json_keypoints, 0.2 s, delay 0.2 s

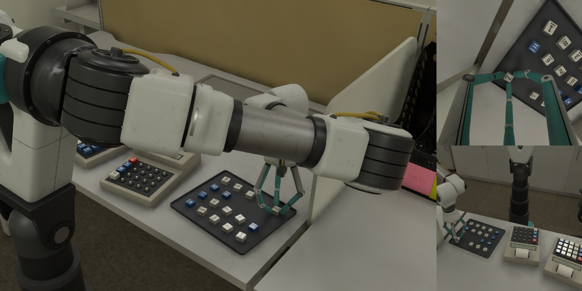R 504 -216 20, 0 0 -100, -2 100 0, 21, tips 0 -17 200, 15 9 200, -15 8 200. Camera -344 -670 821, 67 50 -55, 61 -79 1
{"arm": {"points": [503.3, -216.1, 139.8, 503.9, -236.5, 19.7, 503.1, -195.0, 19.8], "thumb": [0.0, -17.1, 199.7], "index": [15.1, 8.6, 200.0], "middle": [-14.8, 8.4, 200.0]}}

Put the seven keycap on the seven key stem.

{"arm": {"points": [502.6, -216.3, 137.6, 503.2, -228.4, 17.5, 502.6, -203.6, 17.6], "thumb": [0.0, -14.1, 198.2], "index": [10.5, 6.2, 198.4], "middle": [-10.5, 6.1, 198.1]}}
